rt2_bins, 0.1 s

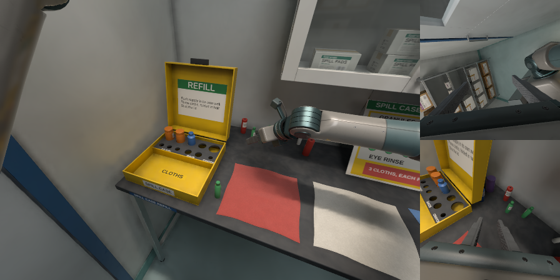R 694 -208 108, 67 24 -70, 33 -94 0, 43. L 48 289 667, -63 24 -73, 63 -39 -67, 128. Base. Head -2 36. Camera 141 -5 517, 81 -3 -59, -4 -100 0

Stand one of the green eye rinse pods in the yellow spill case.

0 139 120 123 128 128 122 169 128 128 128 128 128 128 0 128 128 128 128 128
